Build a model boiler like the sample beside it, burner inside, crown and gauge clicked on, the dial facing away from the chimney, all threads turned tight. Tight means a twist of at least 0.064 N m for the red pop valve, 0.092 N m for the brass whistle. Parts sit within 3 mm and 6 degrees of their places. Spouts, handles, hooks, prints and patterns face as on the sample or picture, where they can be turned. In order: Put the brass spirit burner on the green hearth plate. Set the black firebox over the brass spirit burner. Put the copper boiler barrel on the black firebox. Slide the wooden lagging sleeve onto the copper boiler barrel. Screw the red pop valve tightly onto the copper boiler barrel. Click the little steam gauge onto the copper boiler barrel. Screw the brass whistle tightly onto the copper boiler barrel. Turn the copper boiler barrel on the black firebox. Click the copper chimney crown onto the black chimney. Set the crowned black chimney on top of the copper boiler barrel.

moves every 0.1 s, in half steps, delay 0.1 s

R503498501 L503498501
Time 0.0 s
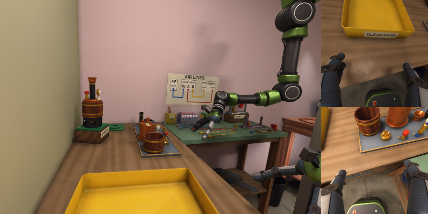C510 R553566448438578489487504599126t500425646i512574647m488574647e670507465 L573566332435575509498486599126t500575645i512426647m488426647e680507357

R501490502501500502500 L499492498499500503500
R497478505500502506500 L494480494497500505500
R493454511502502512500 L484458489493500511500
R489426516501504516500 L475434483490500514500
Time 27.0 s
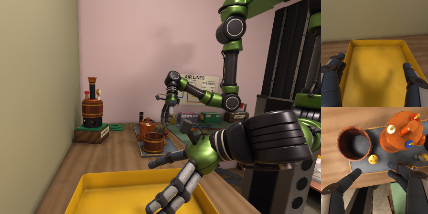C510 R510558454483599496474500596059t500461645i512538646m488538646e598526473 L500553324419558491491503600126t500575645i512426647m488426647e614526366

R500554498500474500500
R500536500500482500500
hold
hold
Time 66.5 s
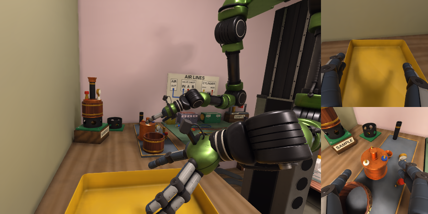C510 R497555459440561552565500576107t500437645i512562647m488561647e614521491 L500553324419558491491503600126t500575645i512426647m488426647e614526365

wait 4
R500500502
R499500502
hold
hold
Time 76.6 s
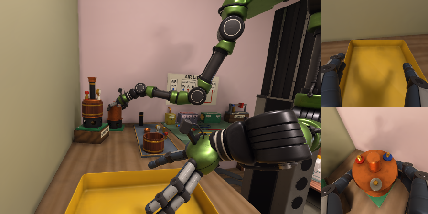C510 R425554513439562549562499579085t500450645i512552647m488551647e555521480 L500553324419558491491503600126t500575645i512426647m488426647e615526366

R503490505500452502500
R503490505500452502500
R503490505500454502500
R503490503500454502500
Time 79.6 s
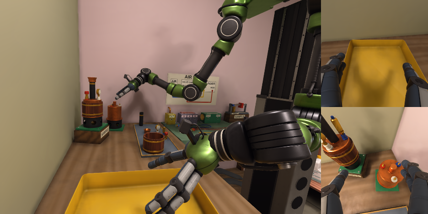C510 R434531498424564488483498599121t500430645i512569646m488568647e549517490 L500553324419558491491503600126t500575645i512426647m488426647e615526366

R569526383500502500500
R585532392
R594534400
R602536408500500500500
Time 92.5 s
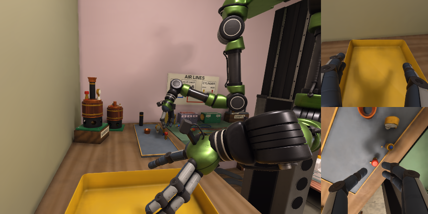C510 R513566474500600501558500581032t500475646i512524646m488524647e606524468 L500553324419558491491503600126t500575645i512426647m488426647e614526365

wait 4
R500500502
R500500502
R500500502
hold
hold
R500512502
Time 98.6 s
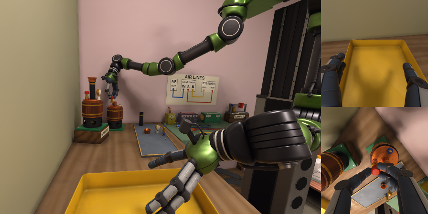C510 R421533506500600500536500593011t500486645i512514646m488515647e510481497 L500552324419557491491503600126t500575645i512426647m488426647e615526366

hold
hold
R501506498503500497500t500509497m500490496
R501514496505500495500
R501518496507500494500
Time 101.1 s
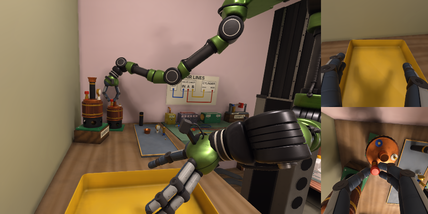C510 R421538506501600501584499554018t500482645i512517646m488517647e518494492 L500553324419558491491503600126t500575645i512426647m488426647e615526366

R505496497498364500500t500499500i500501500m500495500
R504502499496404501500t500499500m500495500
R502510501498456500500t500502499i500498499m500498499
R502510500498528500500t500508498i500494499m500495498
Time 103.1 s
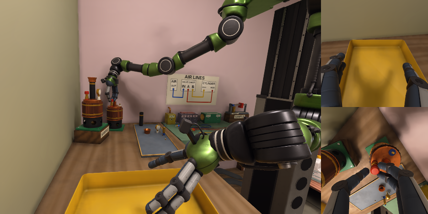C510 R422538506500600501524499597017t500480646i512516647m488512647e509478497 L500552324419557491491503600126t500575645i512426647m488426647e615526366

R501506498500586500500t500512496i500491496m500491497
R501502496500622500500
R499500496498638500500i500492497m500491497
R500500498499644502500
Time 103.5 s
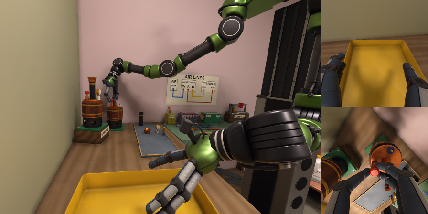C510 R421539506501600501553499585011t500483644i512513646m488511646e513486495 L501552324419557491491503600126t500575645i512426647m488426647e615526366

R500500498499638504500t500507498i500494498m500494498
R502494500501598504500t500502499i500498499m500498499
R502488500501546504500t500499500i500501500m500501500
R501488498500474502500t500498500i500502500m500503500
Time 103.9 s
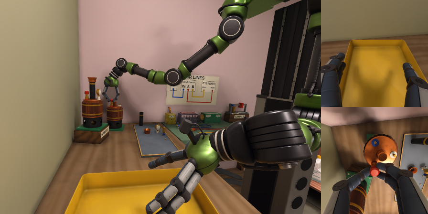C510 R421539506501600500597499525012t500483645i512513646m488511646e521497490 L501553324419558491491503600126t500575645i512426647m488426647e615526366

R501488498500416502500t500497500i500504500m500504500
R503490497500380500500t500497500i500503500m500504500
R503492497500364500500t500502501i500501501m500497501
R503494497498360500500i500501501m500497501
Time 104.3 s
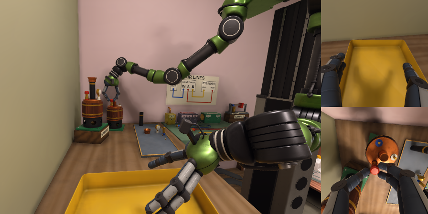C510 R421537506501600501578499562019t500479645i512517646m488515646e516491493 L501552324419557491491503600126t500575645i512426647m488426647e615526366

R503496497498364500500m500496500
R503504497497404503500t500505500m500494500
R504510499499448502500t500505500m500499500
R504512501t500505500
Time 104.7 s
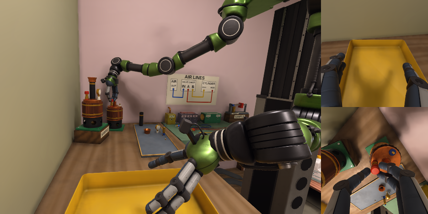C510 R422537506500600501524499597014t500483646i512518647m488512647e509479497 L500553324419558491491503600126t500575645i512426647m488426647e615526366

R502510501500496500500t500503499i500496499m500497499
Rt500506497i500493498m500493497
Rt500510495i500489496m500490496
Rt500511495
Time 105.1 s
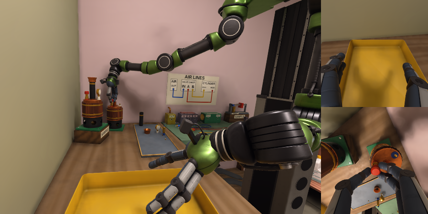C510 R422539506500600500516500599012t500485646i512517647m488511647e507475498 L501552324419557491491503600126t500575645i512426647m488426647e615526366

hold
R500500500502520501500m500491497
R500500498502554501500
R500500498500584502500
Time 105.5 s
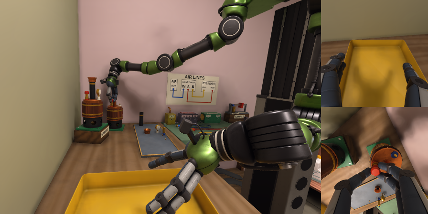C510 R422539506500600500521500598010t500486645i512516646m488510646e507476498 L501553324419557491491503600126t500575645i512426647m488426647e615526366

R499500496500602502500
R498500499500608502500
R498500499500610502500
R498500499499610502500
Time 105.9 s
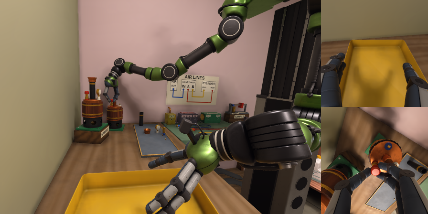C510 R421539506500600501570499572010t500486645i512516646m488510646e515489494 L500552324419557491491503600126t500575645i512426647m488426647e615526366

R498500500499610502500
R499496502501592504500t500505498i500495498m500496498
R501490504501558504500t500501500i500500501m500501500
R503486503502502501500t500499500i500502500m500502500
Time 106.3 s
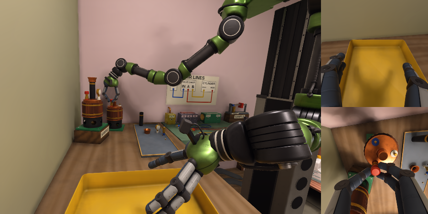C510 R421539506501600500597499522010t500486645i512516646m488510646e520496490 L500553324419558491491503600126t500575645i512426647m488426647e615526366

R503486503500440500500t500497500i500503500m500503500
R502488501500394500500t500496500i500504500m500503500
R502492500500368500500t500494500i500505500m500509500
R503494497499360502500t500499500i500495500m500499500
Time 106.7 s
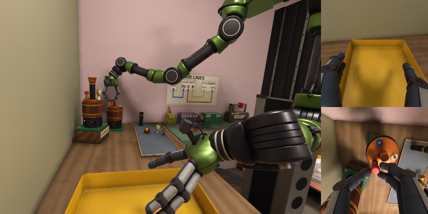C510 R421537506501600501585499553018t500482645i512520647m488514647e519495491 L500552324419557491491503600126t500575645i512426647m488426647e615526366

R503494497498356500500t500499500i500494500m500499500
R505500495498382500500i500494500m500499500
R503506497498426500500i500494500
R504512499498492500500i500494500
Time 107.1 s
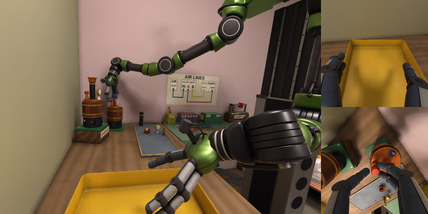C510 R421538506500600501521499598018t500480645i512516647m488516647e508477497 L500553324419558491491503600126t500575645i512426647m488426647e615526366

R502508500499556502500t500503499i500497499m500496499
R501502498500604502500t500507498i500495498m500492498
R501498496499628502500t500511496i500493496m500489496
R501496496499640502500
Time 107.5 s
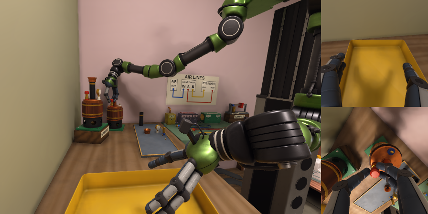C510 R421539507500600502553498585013t500483645i512512646m488514647e512484496 L500552324419558491491503600126t500575645i512426647m488426647e615526366

R501496498499644502500t500510497i500493497m500490497
R500492498499622504500t500505499i500496499m500495499
R501486498501578504500t500501500i500500501m500499500
R501482498501516504500t500498500i500502500m500502500
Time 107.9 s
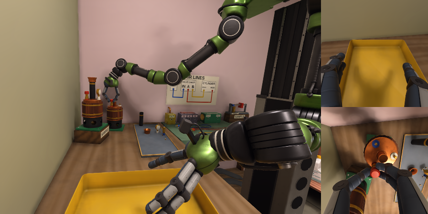C510 R421539507501600500598499521013t500483645i512512646m488514647e521497489 L500553324419558491491503600126t500575645i512426647m488426647e615526366

R501484496500450502500t500497500i500503500m500503500
R501486496500400500500t500496499i500504499m500504499
R503492495500370500500t500497500
R503494497500360500500t500503501i500501500m500495500
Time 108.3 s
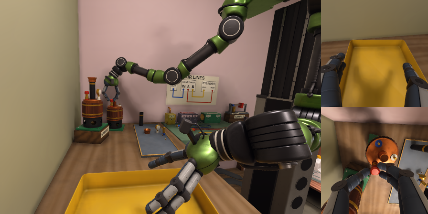C510 R421537506501600501580499560020t500480644i512516646m488518646e517492493 L501552324419557491491503600126t500575645i512426647m488426647e615526366

R503496497498358500500t500502501i500501500m500496500
R503500497498378500500t500503501i500501501
R504506499496422501500t500504500m500498500
R504510501499484502500t500505500m500499500
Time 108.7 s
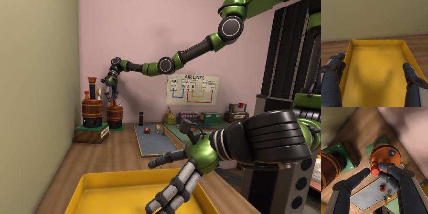C510 R421538506500600501526499597016t500482645i512517646m488515647e509480497 L500553324419557491491503600126t500575645i512426647m488426647e615526366

R502508500500550502500t500502500m500500501
R502504500500600502500t500503499i500496499m500496499
R501502498500628500500t500507497i500493498m500492497
R500500500499640502500t500511495i500491496m500489495
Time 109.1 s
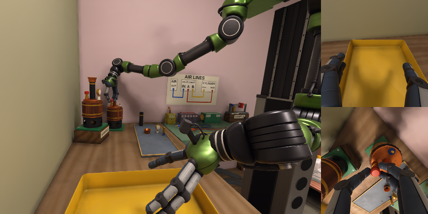C510 R421539506500600501551499586014t500484646i512516647m488515647e511483496 L501553324419558491491503600126t500575645i512426647m488426647e615526366

R500500500499644502500m500490496
R500496500499628504500t500506498i500496499m500495498
R502488500501584504500t500501500i500500501m500499500
R504484499501524504500t500498501i500502501m500502501
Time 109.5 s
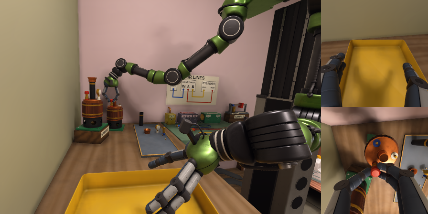C510 R421539506501600500597499526012t500485645i512514646m488514646e520496490 L500553324419558491491503600126t500575645i512426647m488426647e615526366

R503484497500454502500t500497500i500503500m500503500
R501488498500402500500t500496500i500504500m500504500
R503492497500372500500t500495500i500505500m500506500
R503496497500360500500t500505500i500496500m500495500
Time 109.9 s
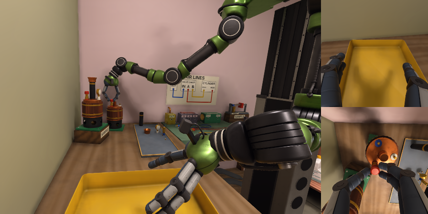C510 R421537506501600501587499550019t500481645i512518646m488517647e519495491 L500552324419557491491503600126t500575645i512426647m488426647e615526366

R503496497498358500500t500505500i500495500m500494500
R503498495498374500500i500495500m500494500
R504506499498418500500t500499500i500495500
R504510501499460502500t500502499i500499500m500497499
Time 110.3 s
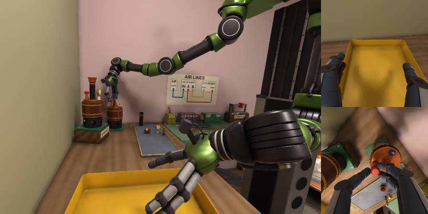C510 R421538506500600501527499596014t500484646i512515647m488515647e510480497 L500553324419558491491503600126t500575645i512426647m488426647e615526366

R504510501t500507497i500496498m500493497
Rt500512495i500494497m500491496
Rt500513495i500493497m500491497
Rm500491497
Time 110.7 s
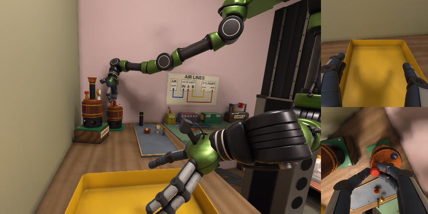C510 R421539506499600501517500599011t500485645i512513646m488513646e507475498 L501552324419557491491503600126t500575645i512426647m488426647e615526366

Ri500493498
R504502499500504500500
R502502500500536500500
R501500498500580500500
R501500498500616500500
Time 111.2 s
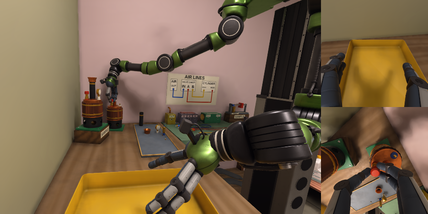C510 R421539506500600501526499596011t500485645i512513646m488513646e507476498 L500553324419557491491503600126t500575645i512426647m488426647e615526366

R501500498500636500500
R502500500500642502500
R502500500500642502500t500510496
R502496500499612504500t500505499i500497499m500496499
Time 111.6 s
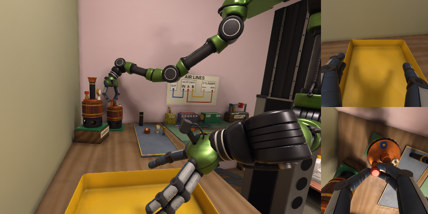C510 R421539506502600501585498552011t500485645i512513646m488513646e517492493 L500553324419558491491503600126t500575645i512426647m488426647e615526366

R502488500t500499500i500501500m500501500
R501486498499496504500t500498500i500502500m500502500
R501488498500432502500t500497500i500503500m500503500
R501488498500386500500t500497500i500504500m500504500
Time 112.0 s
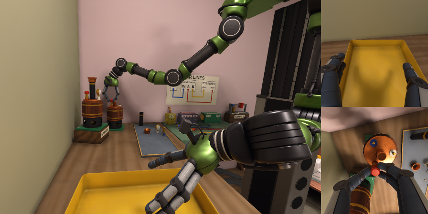C510 R421538506501600500597499525015t500483645i512516647m488515647e521497489 L500553324419558491491503600126t500575645i512426647m488426647e615526366

R503492497500366500500t500500501i500499500m500499500
R503494497498360500500t500504500i500495500m500499500
R505496497496360501500i500495500m500499500
R503500497496390501500t500506500i500495500
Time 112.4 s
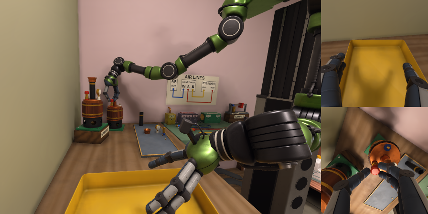C510 R421537506501600501544498590015t500484646i512515647m488516647e511483496 L500552324419557491491503600126t500575645i512426647m488426647e615526366

R504508499t500503499i500498499m500497499
R502512500499504502500t500507497i500495498m500493498
R504508499500564502500t500510495i500491496m500489496
R502506500500606500500
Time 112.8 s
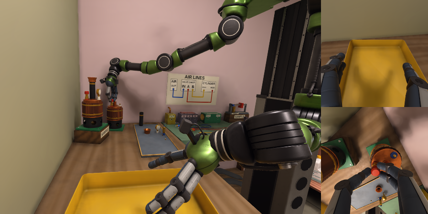C510 R421538506500600500525500597012t500485645i512514646m488515646e507475498 L501552324419557491491503600126t500575645i512426647m488426647e615526366

R501504498500630500500t500511496
R500504500500640500500
R502504500500644502500t500510496
R502500500501620504500t500505498i500496499m500495499
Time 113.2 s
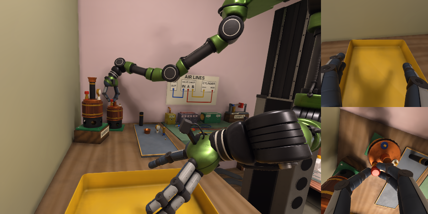C510 R421538506502600500583498556011t500486645i512513646m488514646e516491493 L501552324419557491491503600126t500575645i512426647m488426647e615526366

R504494499501576504500t500500501i500500501m500500501
R503490497501512504500t500499500i500502500m500502500
R501490498500444502500t500498500i500503500m500503500
R501492498500394500500t500497499i500504499m500504499
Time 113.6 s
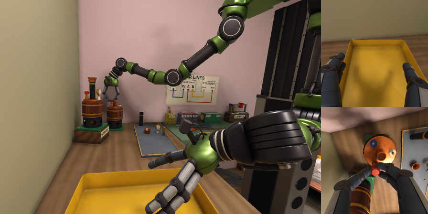C510 R421538506501600500597499523014t500484645i512515647m488516647e520497489 L500553324419558491491503600126t500575645i512426647m488426647e615526366

R501492496498368500500t500496500i500504500
R503494497499360502500t500499500i500496500m500495500
R503494497497358503500t500499501i500496501m500496501
R505498497497384503500t500499500
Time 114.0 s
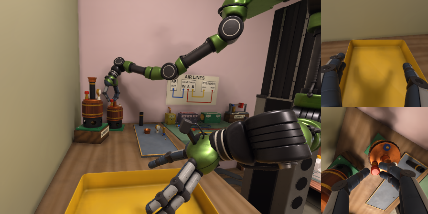C510 R421538506501600501556498583019t500481645i512516646m488517646e514488494 L500552324419557491491503600126t500575645i512426647m488426647e615526366

R504506499496428501500t500499500i500495500m500495500
R504512499498490500500i500494500m500500499
R502508500500552500500t500503500i500497499m500497499
R501502498502598500500t500508498i500495498m500494498
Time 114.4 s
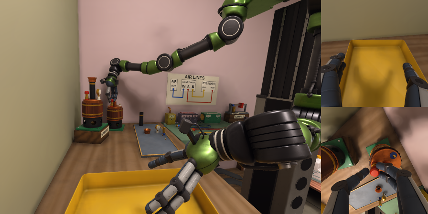C510 R421539506500600500529500596015t500480645i512511647m488514646e509478497 L500552324419558491491503600126t500575645i512426647m488426647e615526366

R501498496500626500500t500512496i500493496m500491497
R501498496500638502500m500491497
R499498496501644504500t500510496i500493497m500489496
R500494498501626504500t500506498i500496498m500493498
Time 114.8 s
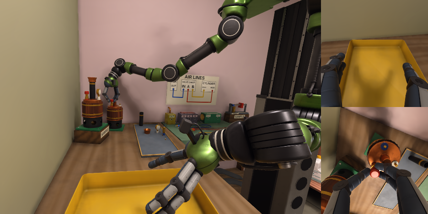C510 R421539507502600500581498559011t500484644i512510646m488514646e516490494 L500552324419558491491503600126t500575645i512426647m488426647e615526366

R500488498501584504500t500501500i500499500m500499500
R501484496501524504500t500498500i500501500m500501500
R501484496500456502500t500497500i500503500m500502500
R501486494500402502500t500496500i500503500m500503500
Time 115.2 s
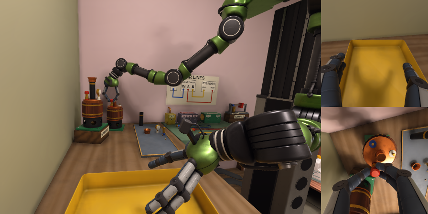C510 R421539507501600500598499521014t500482645i512512647m488515647e521497489 L500553324419558491491503600126t500575645i512426647m488426647e615526366

R501488496498372500500t500496500i500503499m500504499
R503492495498362500500t500503501i500499500m500499500
R503494497499358502500t500503501i500499500m500499500
R505498497497374503500i500501500m500500501
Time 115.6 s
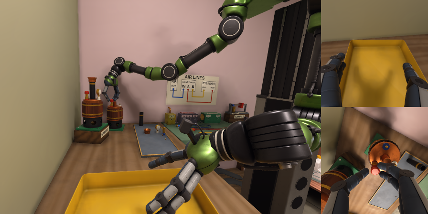C510 R421537506501600501560498580019t500480645i512515646m488517647e515489494 L501552324419557491491503600126t500575645i512426647m488426647e615526366

R504506499496418501500t500505500i500501500m500501500
R504512501498460500500t500505500
Rt500506500
Rt500502499i500498500m500496499
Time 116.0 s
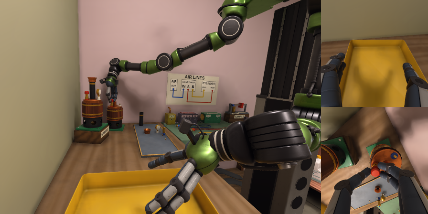C510 R421539506500600500517500598015t500485646i512516647m488518647e507475498 L500553324419558491491503600126t500575645i512426647m488426647e615526366

Rt500505497i500495498m500492498
Rt500509495i500491497m500489497
Rt500511495
R504498499500504500500m500491497
